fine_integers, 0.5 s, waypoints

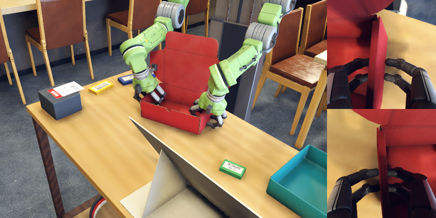R 488 -110 18, -30 13 -94, -2 99 14, 5, tips 18 -11 128, 18 11 127, -18 11 127, -18 -11 126. L 470 116 19, -28 -23 -93, -13 97 -20, 22, tips 19 14 131, 18 -24 132, -18 -26 132, -18 13 131. Base. Camera 1336 441 672, -72 -42 -56, -53 85 4
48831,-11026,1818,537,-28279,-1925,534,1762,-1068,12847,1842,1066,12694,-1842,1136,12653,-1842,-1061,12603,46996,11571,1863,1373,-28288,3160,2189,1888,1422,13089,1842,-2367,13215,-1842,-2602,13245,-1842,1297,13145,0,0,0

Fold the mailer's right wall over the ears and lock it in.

48515,-11222,1023,489,-28180,-1904,0,1870,-11,12142,1842,-667,11685,-1842,-402,11837,-1842,451,11765,47076,11772,1803,1380,-28337,2794,1982,1887,1436,13031,1842,-2167,13015,-1842,-2446,13024,-1842,1381,13024,-2,0,-1
